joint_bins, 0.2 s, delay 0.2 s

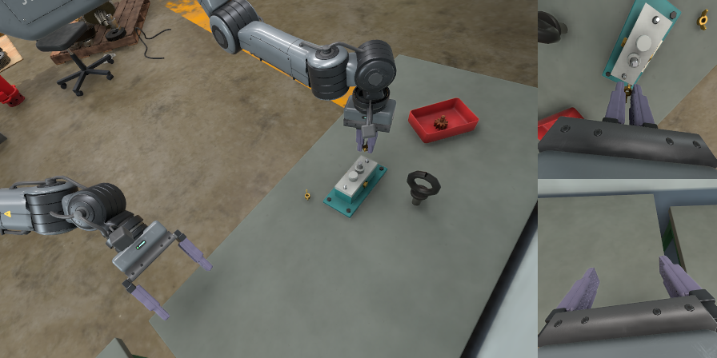R joints 12 50 -52 110 13 -50 -132, 524 -244 954, 79 0 -62, 10 -99 12, 94. L joints 32 -2 -6 60 42 -93 72, 593 245 908, 0 -1 -100, -95 -31 0, 13. Torso joints 560. Base. Camera 818 -193 1456, -51 34 -79, 73 65 -20

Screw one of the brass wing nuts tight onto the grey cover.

128 128 128 128 128 128 128 255 134 122 139 111 129 142 143 23 128 128 128 128
